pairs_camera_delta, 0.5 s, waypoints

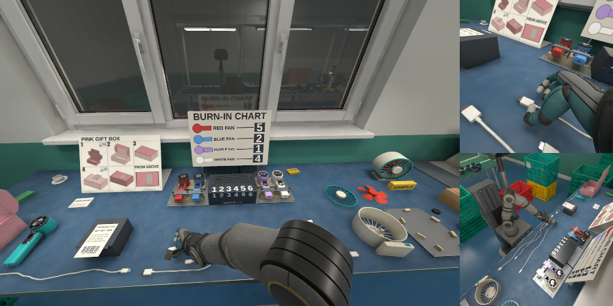R -207 350 571, -56 76 34, -20 -52 83, 16, tips 14 19 91, 14 59 92, 5 37 62. Base. Camera 617, 0 -85 -53

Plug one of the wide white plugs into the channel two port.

position x=-8 y=+18 z=+9 rotation rx=+0.0 ry=+0.4 rz=+0.4 grip=-1 thumb thumb_x=+0 thumb_y=+0 thumb_z=+0 index index_x=-1 index_y=+0 index_z=+0 middle middle_x=+0 middle_y=+0 middle_z=+0 | base forward=+0 left=+0 turn_left=+0.0
